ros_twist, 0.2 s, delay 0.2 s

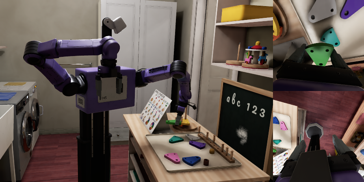R 386 -175 1259, 0 0 -100, 0 -100 0, 94. L 167 529 929, -14 -12 -98, 61 -79 1, 82. Base. Camera 1365 -740 1505, -79 58 -21, 59 81 3

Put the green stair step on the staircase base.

right_twist: {linear: {x: 0.000, y: 0.000, z: 0.000}, angular: {x: 0.00, y: 0.00, z: 0.00}}
right_gripper: {position: 0.094}
left_twist: {linear: {x: -0.052, y: 0.197, z: 0.119}, angular: {x: -0.02, y: -0.04, z: -1.18}}
left_gripper: {position: 0.072}
cmd_vel: {linear: {x: 0.000, y: 0.000}, angular: {z: 0.00}}
